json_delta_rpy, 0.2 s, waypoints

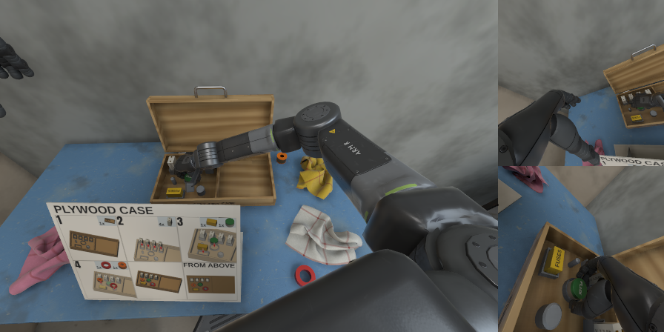R 561 10 42, 18 -4 -98, 66 75 10, 44, tips 15 17 124, 24 76 126, 7 76 125, -10 39 63, -22 39 56. L 456 197 495, 0 0 -100, -100 0 0, 96, tips 15 12 123, 21 -106 124, 4 -106 125, -13 -107 122, -28 -104 102. Base. Head -22 50. Camera 70 -28 649, 59 -24 -77, -37 -93 1

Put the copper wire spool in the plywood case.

{"right": {"position": {"x": 0.0, "y": 0.1, "z": 0.4}, "rotation": {"roll": 0.0, "pitch": 0.2, "yaw": -0.2}, "thumb": {"thumb_x": 0.1, "thumb_y": -0.2, "thumb_z": 0.0}, "index": {"index_x": 0.0, "index_y": -0.6, "index_z": 0.0}, "middle": {"middle_x": -0.1, "middle_y": -0.6, "middle_z": -0.1}, "ring": {"ring_x": 0.0, "ring_y": 0.9, "ring_z": 3.2}, "little": {"little_x": 0.6, "little_y": 0.0, "little_z": 3.1}}, "left": {"position": {"x": 0.0, "y": -0.7, "z": 0.1}, "rotation": {"roll": 0.1, "pitch": -0.1, "yaw": 0.0}}, "base": {"forward": -0.2, "left": -0.2, "turn_left": 0.0}}
